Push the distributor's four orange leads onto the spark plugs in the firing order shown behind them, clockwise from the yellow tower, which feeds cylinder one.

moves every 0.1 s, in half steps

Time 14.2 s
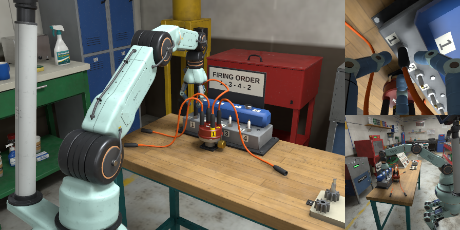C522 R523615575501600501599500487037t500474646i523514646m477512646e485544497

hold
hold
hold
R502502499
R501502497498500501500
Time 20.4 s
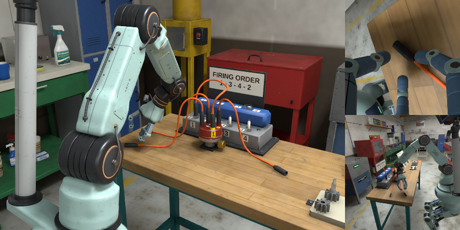C522 R464636545443582505582557495041t500472646i525515647m476515646e476525482

R500514500
hold
R500500500
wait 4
R498498501
hold
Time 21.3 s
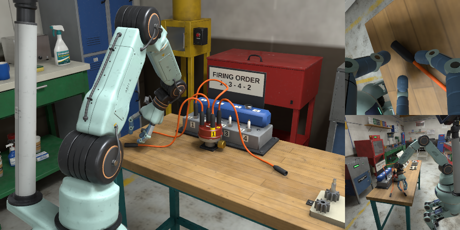C522 R464637545443582505582557494041t500472646i525515647m476515646e477526483

hold
hold
R489516498t500504500i496497500m503498500
R478532498497500499500
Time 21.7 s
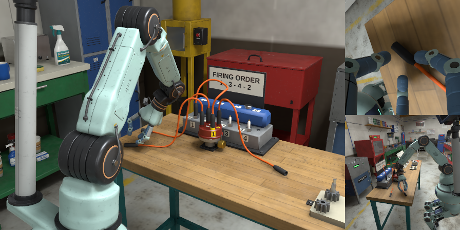C522 R462639544443582505582557494037t500474647i523513647m477514646e477526484

R477534500t500501500i499499500m501499500
R481528501t500511496i486492494m514492495
R487520501t500501500i499500500m501499500
R489516500t500510496i487493494m512493495
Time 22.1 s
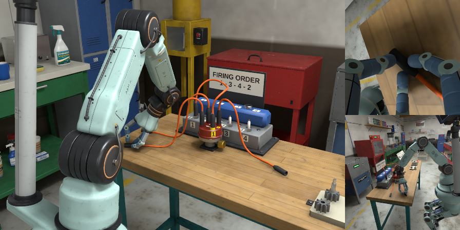C522 R459644545443582504582557494022t500480645i516509645m483510645e476529487

R494510500t500495502i506503502m495503502
Ri505503502
Ri507505503m494504503
Rm496503502
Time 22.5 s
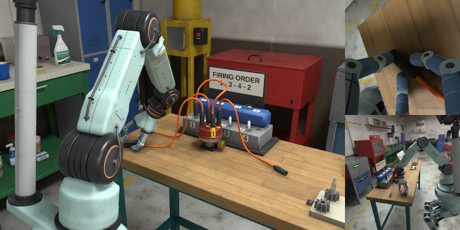C522 R458645545443582504582557494028t500476646i519510645m481510645e476529487

Ri491495501m509495501
Ri486493501m514493501
hold
Ri491499500m509499500
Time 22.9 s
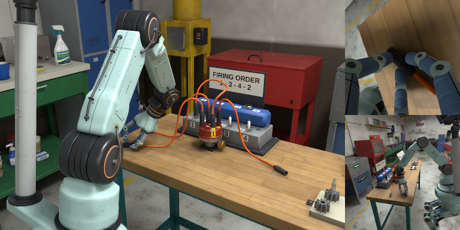C522 R458645545443582504582557494020t500476647i515504649m485505649e476529487

Ri492502499m508502499
Ri492503498
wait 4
Ri483494490m517495490
Ri483494489
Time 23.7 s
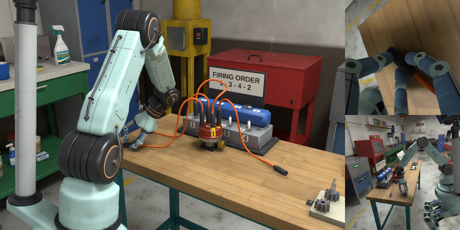C522 R458645545443582504582557494020t500476647i514504649m486504649e476529487

hold
Ri484498492m516498492
Ri484500493
hold
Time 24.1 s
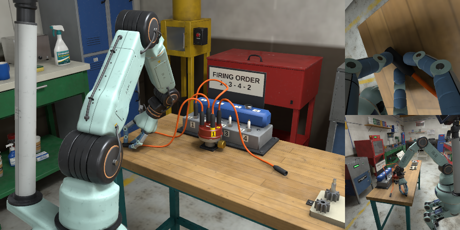C522 R458645545443582504582557494019t500476647i514502647m485503648e476529487

hold
hold
hold
R500482500504498500500
R504460499510496498500
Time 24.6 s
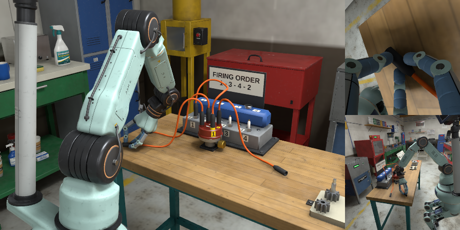C522 R458645545443582504582557494019t500476647i514502647m485503648e476528486

R512432493518494495500
R522408489526492494500
R532398483531490492500
R542396482535488491500
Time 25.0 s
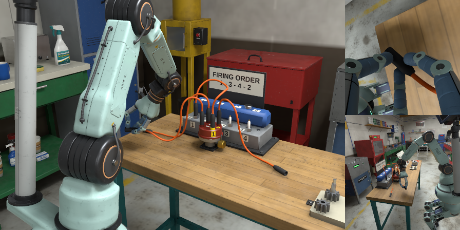C522 R463625543446583517584553510019t500476646i514503647m485503648e472517471

R552400480536486488500
R563406475537486486500
R572414474538486481500
R578418474536486477500
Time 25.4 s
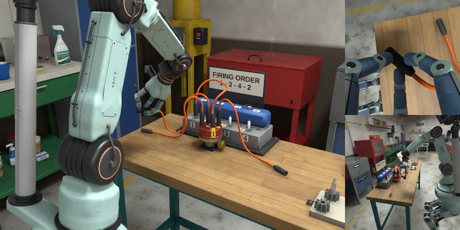C522 R476605538453581535587537532019t500476646i513503647m485503648e467508453

R584426474536484475500
R591434473534484472500
R596444476533482468500
R598450477532480466500
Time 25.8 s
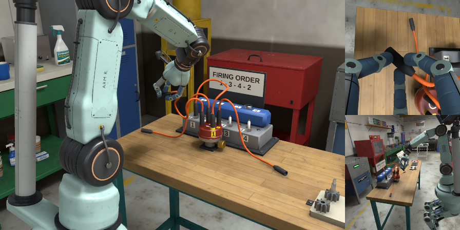C522 R493591533462578549587512547019t500476646i513503647m485503648e463506445

R603456479530478462500
R607464482528474461500
R612472489529468459500
R611480493530462456500
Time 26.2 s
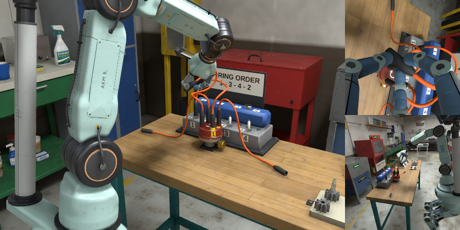C522 R517582529473575561575477562019t500476646i514503647m485504648e467507447

R608486501531456452500
R601494510532452449500
R594506521534448448500
R585520531534446450500
